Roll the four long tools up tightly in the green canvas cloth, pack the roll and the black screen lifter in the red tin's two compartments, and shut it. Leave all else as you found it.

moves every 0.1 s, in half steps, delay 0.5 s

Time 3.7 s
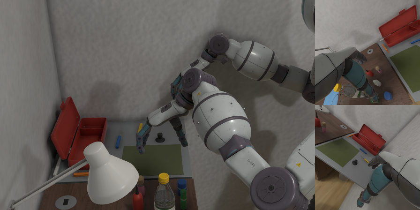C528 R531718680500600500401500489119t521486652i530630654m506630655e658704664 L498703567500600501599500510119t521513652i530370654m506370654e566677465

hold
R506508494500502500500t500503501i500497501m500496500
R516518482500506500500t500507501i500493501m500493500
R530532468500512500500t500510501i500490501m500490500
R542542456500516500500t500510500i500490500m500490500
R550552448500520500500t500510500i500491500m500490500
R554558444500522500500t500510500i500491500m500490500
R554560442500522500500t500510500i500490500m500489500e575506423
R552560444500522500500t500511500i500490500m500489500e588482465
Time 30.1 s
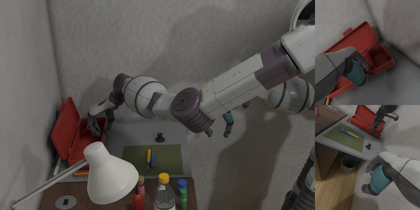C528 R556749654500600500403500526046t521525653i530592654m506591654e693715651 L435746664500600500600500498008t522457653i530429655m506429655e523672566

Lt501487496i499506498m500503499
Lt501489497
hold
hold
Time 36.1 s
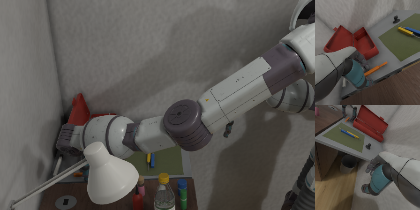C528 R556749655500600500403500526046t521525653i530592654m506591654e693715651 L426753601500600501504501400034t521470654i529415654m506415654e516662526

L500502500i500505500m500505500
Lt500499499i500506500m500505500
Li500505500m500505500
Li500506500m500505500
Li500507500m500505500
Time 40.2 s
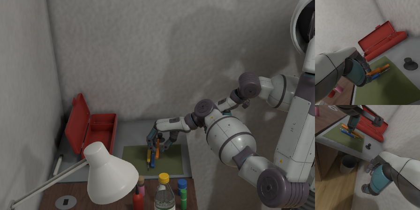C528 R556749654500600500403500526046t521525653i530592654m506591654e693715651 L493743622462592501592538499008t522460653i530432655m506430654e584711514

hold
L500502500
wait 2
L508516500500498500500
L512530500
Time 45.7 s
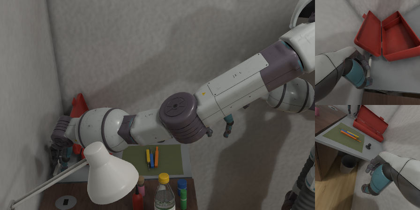C528 R556749655500600500403500526046t521525653i530592654m506591654e693715651 L401745604485599502544508410030t522467653i530417655m506417654e513658530

L500516502
L498530504
L498534506
L496526506
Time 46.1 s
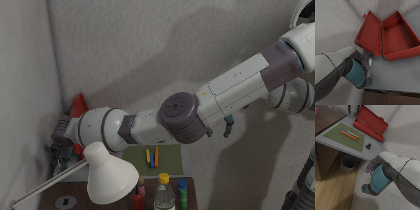C528 R556749654500600500403500526046t521525653i530592654m506591654e693715651 L401745604485599502544509411030t522467653i530417655m506417654e513658530

L496514502
L500506500
hold
L500506498m499498501
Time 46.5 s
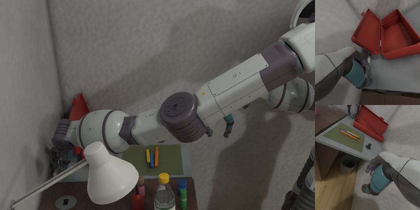C528 R556749655500600500403500526046t521525653i530592654m506591654e693715651 L401751605486599503544509411030t522467653i530417655m506417654e513660535

L502506498
L512506490
L522506480m500498502
L528506474
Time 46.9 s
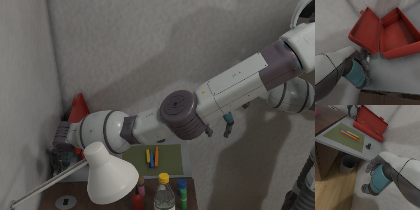C528 R556749654500600500403500526046t521525653i530592654m506591654e693715651 L401751605485599503544509411030t522467653i530417655m506418654e513660537

L528506474
L528506474e512500446
L526498478e510496448
L528496480m500501499e512498452
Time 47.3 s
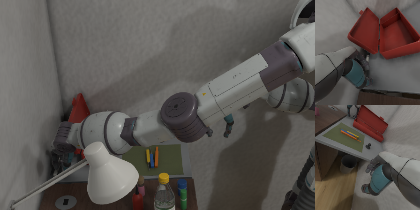C528 R556750655500600500403500526046t521525653i530592654m506591654e693715651 L403751604485599502544509411030t522467653i530417655m505416654e515661532

L528498480e512500456
L516484486e506492466
L504470494e500486476
L500476502e498488490
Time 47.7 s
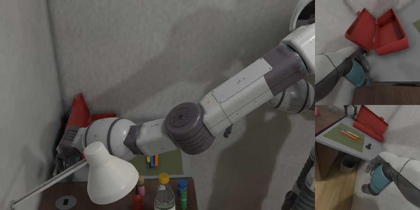C528 R556749654500600500403500526046t521525653i530592654m506591654e693715651 L409752598485599502544509411030t522467653i530417655m506416656e517661519

hold
hold
hold
L486500506506502502500t500499500i500502500m500502500
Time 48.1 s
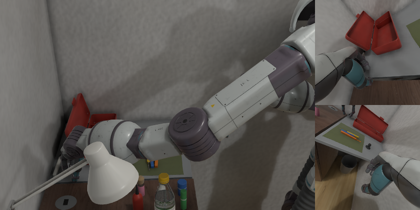C528 R556749654500600500403500526046t521525653i530592654m506591654e693715651 L412747596485599502544509411030t522467653i530417655m506417655e519660512

L470498514510502502500t500496500i500506500m500505500
L460500520512502502500m500505500
L454498524514502504500t500496500i500506500m500505500
L456500524514502506500t500497500m500504500
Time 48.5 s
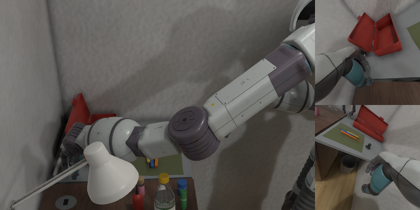C528 R556749655500600500403500526046t521525653i530592654m506591654e693715651 L413747596485599502544508411030t522467653i530417655m506417655e519659511

L460504522514502506500t500497500
L472514516t499500500i499502500m500501500
L484524512t500496499i499504499m500502499
L490524508t500498500i500499500m501500500
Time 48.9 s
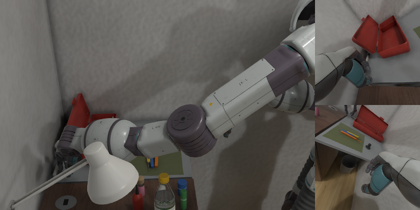C528 R556749654500600500403500526046t521525653i530592654m506591654e693715651 L405747600484598512542518411020t522463653i530423655m506422655e517662523

L494520504i500498500m500499500
L498514500m500499500
hold
Lm500499501
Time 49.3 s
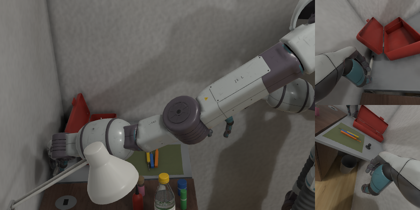C528 R556749654500600500403500526046t521525653i530592654m506591654e693715651 L398750604482597519540525412014t522461653i529427655m506425654e515662539

hold
L500508496
L506508490i500498500m500499502
L514510484
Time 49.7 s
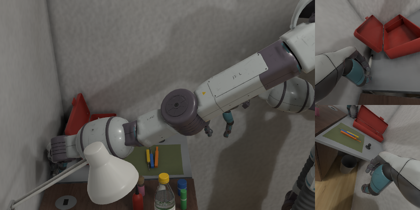C528 R556749654500600500403500526046t521525653i530592654m506591654e693714651 L398751605481596519540525412013t522459653i530426654m506425654e514661544

L520510480i501500500
L524512476i500501500m500503500
L524512476
L522512478m500505499
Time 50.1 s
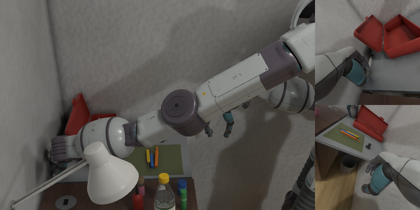C528 R556750655500600500403500526046t521525653i530592654m506591654e693714651 L398751604481596518540525412015t522459653i530424654m506423655e515662542

L522512478m501505499e510504458
L522512478m501506499e510502458
L522512478
L522512480
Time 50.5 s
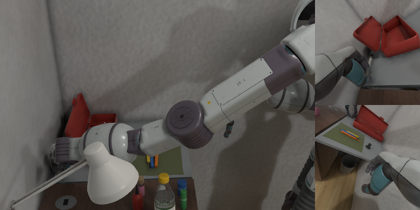C528 R556750654500600500403500526046t521525653i530592654m506591654e693714651 L402751600480596518540525412016t522459653i530425654m505421656e518666530

L516512486m500504499
hold
hold
hold
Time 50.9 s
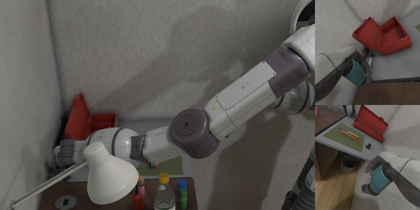C528 R556750654500600500403500526046t521525653i530592654m506591654e693714651 L407751596480596518541525412014t522459653i530425654m506424655e521667521

hold
hold
Lm501500501
L502502498t500504500i500496500m501495501
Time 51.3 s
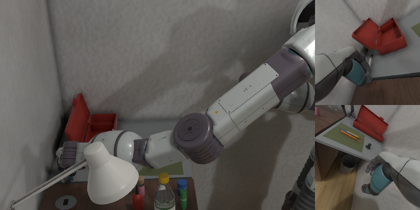C528 R556749654500600500403500526046t521525653i530592654m506591654e693715651 L408751595480596519540525412013t522459653i530425654m506426654e522668517

L502484500t500507500i500492500m501490501
L500472502500494496500t500510500i500489500m500485501
L498468506500484496500t500509500
L502482510498476494500m499495500
L502490512498470492500t500502500m499500500
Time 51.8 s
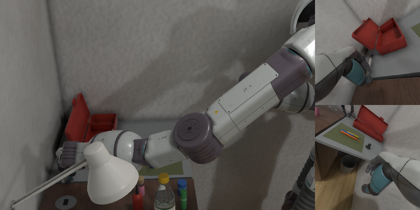C528 R556749654500600500403500526046t521525653i530592654m506591654e693715651 L408751595481596518541525412014t522460653i530424654m506426654e522667517

L500492510500466492500
L502496512500466492500e496488490
L500496514498464492500e506512504
L500496516498462490500e512528514
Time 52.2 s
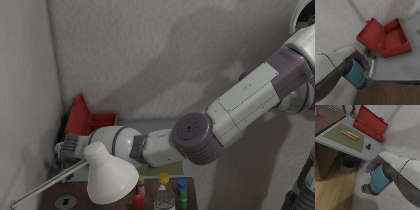C528 R556749654500600500403500526046t521525653i530592654m506591654e693715651 L408746596482597515551522417037t522471653i530414654m506412655e521664512

L498498518498458490500
L494498518498450490500
L492500522498446488500
L492502520496444488500
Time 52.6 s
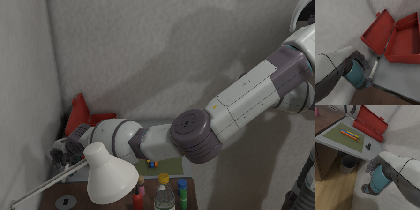C528 R556749654500600500403500526046t521525653i530592654m506591654e693715651 L408744598486599509574517435038t521471653i530413654m506413655e521661510

L494504520494448488500
L494504518496454490500
L496502514496462492500
L498502510496472494500
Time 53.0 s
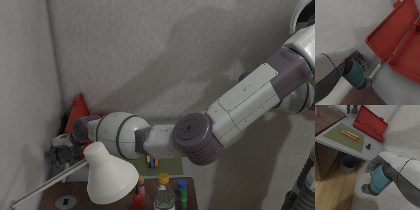C528 R556749654500600500403500526046t521525653i530592654m506591654e693715651 L407743602491599505592510462038t521471653i530413654m506413655e522667517

L500504506498486496500
L502504500498494498500
hold
hold
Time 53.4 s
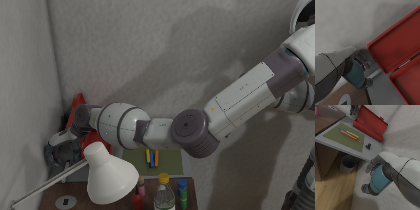C528 R556749655500600500403500526046t521525653i530592654m506591654e693715651 L405744605498600501600502495038t521471653i530413654m506413655e521670530

hold
hold
hold
L500504500
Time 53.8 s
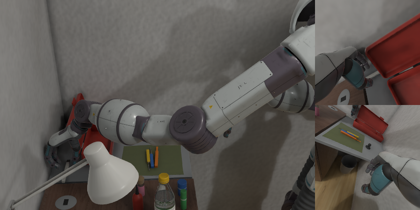C528 R556749654500600500403500526046t521525653i530592654m506591654e693715651 L405744606500600500600500502038t521471653i530413654m506413655e520670533

hold
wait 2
L500522502
L500542504
L502550502e504506518
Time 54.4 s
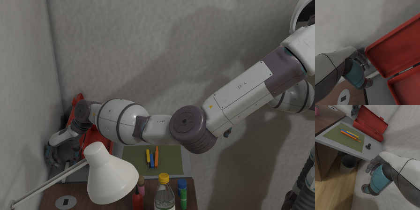C528 R556749654500600500403500526046t521525653i530592654m506591654e693715651 L405744606500600500600500502038t521471653i530413654m506413655e520670533

L500536500
L500520500
hold
hold
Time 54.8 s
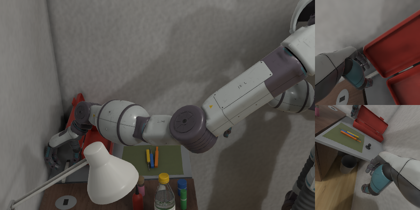C528 R556749654500600500403500526046t521525653i530592654m506591654e693715651 L406749606500600500600500502038t521471653i530413654m506413655e521671536

hold
Lt500500501i500501500m500502500
Lt500496500i500504500m500505500
L500504498m500505500
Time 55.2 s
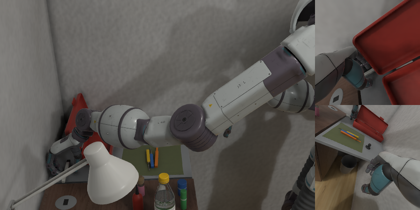C528 R556749654500600500403500526046t521525653i530592654m506591654e693714651 L405753606500600500600500502037t521470653i530413654m506413655e521671538

Lt500495500i500504500m500506500
Li500504500m500506500
Lt500495500i500504500m500506500
Lt500494500i500504500m500506500
Lt500493500i500504500m500506500
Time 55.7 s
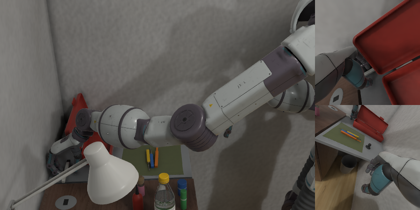C528 R556750654500600500403500526046t521525653i530592654m506591654e693714651 L406753607500600500600499502032t521469653i530416654m506417655e521671538

Lt500493499i500504500m500506499
Lt501492499i500505500
Lt501493499i500505500m500502500
Lt500494500i500505500
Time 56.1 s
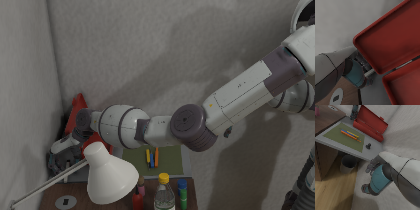C528 R556749654500600500403500526046t521525653i530592654m506591654e693715651 L406753607501600500600499502023t521467654i530421654m506425655e521671537

Lt500499500i500501500
Lt501494498i500502499m500501499
Lt501489496i500505497m500503498
Lt501486496i500507497m500504498
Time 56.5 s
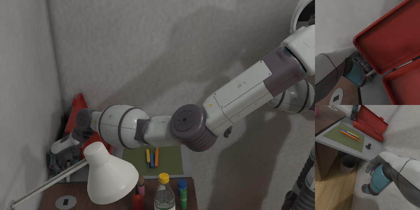C528 R556749654500600500403500526046t521525653i530592654m506591654e693715651 L406753607500600500600500502011t521460654i530427655m506430654e521671537

hold
Li500507498
hold
hold
hold
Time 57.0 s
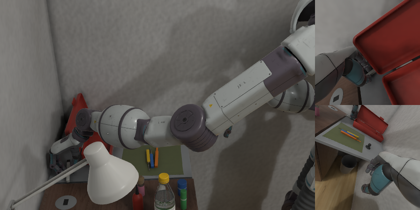C528 R556749654500600500403500526046t521525653i530592654m506591654e693715651 L406753606500600500600500502009t521459653i530428654m505431654e521671537

hold
hold
hold
hold
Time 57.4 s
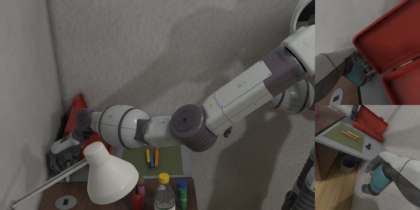C528 R556749654500600500403500526046t521525653i530592654m506591654e693715651 L405753606500600500600500502008t521458653i530428654m505431654e521671537

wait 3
L500502498
L502486490
L504470476
L512462446
L527466424500502500500
L555458436
L578448469e529496400
L594450503
L600462527
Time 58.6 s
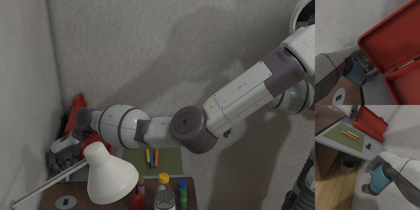C528 R556749655500600500403500526046t521525653i530592654m506591654e693715651 L407748601500600500600500502008t521458653i530428654m505430654e522671529

L598480551
L592494563
L593504569500502496500e512522512
L593504565e512520512
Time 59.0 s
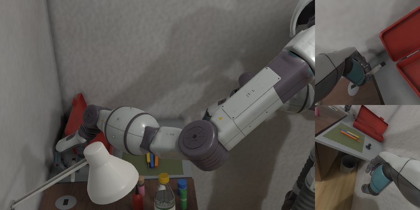C528 R556749654500600500403500526046t521525653i530592654m506591654e693715651 L422738592498600500600502501008t521458653i530428654m505430654e528671508

L600508555e520526510
L606514547e524530506
L608518539e528530502
L606520533e530528500
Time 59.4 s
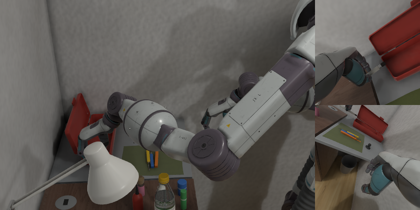C528 R556749655500600500403500526046t521525653i530592654m506591654e693715651 L442735604499600501600501501008t521458653i530428654m505430654e533676506

L600518527
L592520525498502498500
L572516521
L548508514
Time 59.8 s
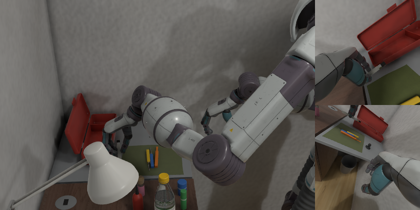C528 R556750654500600500403500526046t521525653i530592654m506591654e693715651 L462737613499600501600501501008t521458653i530428654m505430654e538682507

L524504506
hold
hold
hold
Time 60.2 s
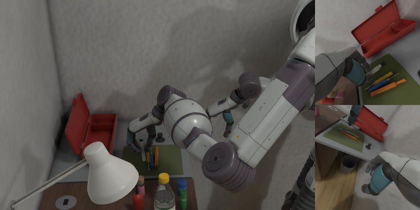C528 R556749654500600500403500526046t521525653i530592654m506591654e693715651 L482740619500600500600500500008t521458653i530428654m505430654e544687507

hold
hold
hold
L498498500
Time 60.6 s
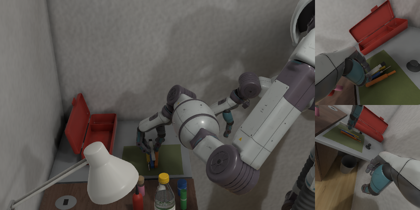C528 R556749654500600500403500526046t521525653i530592654m506591654e693715651 L487741620500600500600500500008t521458653i530428654m505430654e545688508

hold
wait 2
L498512504
L496524510500502500500
L496530512500504500500e498504508
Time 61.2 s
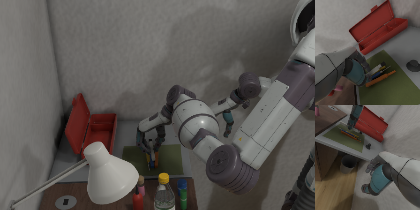C528 R556749654500600500403500526046t521525653i530592654m506591654e693715651 L487741620500600500600500500008t521458653i530428654m505430654e545688508

L496526510e498502506
L496522506
L498516502
L500512500
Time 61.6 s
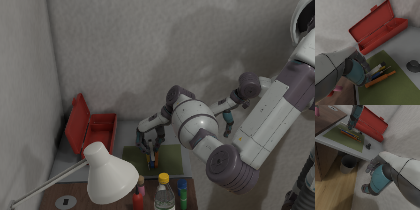C528 R556749654500600500403500526046t521525653i530592654m506591654e693714651 L486743621500600500600500499008t521458653i530428654m505430654e545689509

hold
hold
hold
Lt501494499i500504499m501502499
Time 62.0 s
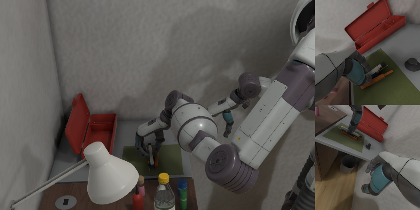C528 R556749654500600500403500526046t521525653i530592654m506591654e693715651 L486749623500600500600500498008t521458653i530428654m505430654e545690510

Lt500499500i500501500m500501500
L500498500t500501500i500499500m500499500
hold
Lt500500499i500499500m500499500
Lt500501500i500498500m500498500
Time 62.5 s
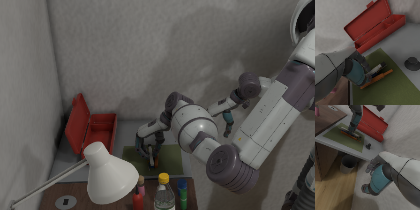C528 R556749654500600500403500526046t521525653i530592654m506591654e693715651 L485749623500600500600500498008t521458653i530428654m506430654e546690510

Lt500505500i500495500m500495500
Lt500508500i500491500m500489500
Lt500510500i500489500m500487500
Lt500511500i500489500m500487500
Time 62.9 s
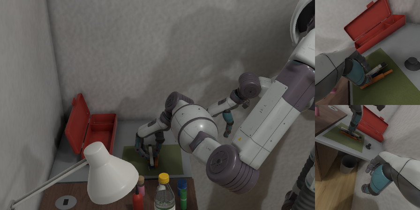C528 R556749654500600500403500526046t521525653i530592654m506591654e693715651 L486749623500600500600500498012t521460653i530427654m505429654e546690510

Lt500511500i500489500m500489500
Lt500511500i500489500m500489500
Lt500511500i500489500m500489500
Li500492500m500492500
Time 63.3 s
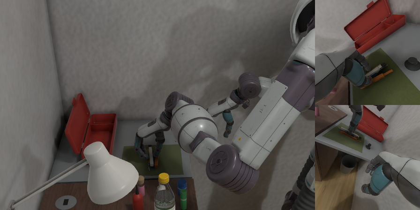C528 R556749654500600500403500526046t521525653i530592654m506591654e693715651 L485749623500600500600500498025t521466653i530420654m505421654e546690510

hold
hold
hold
hold
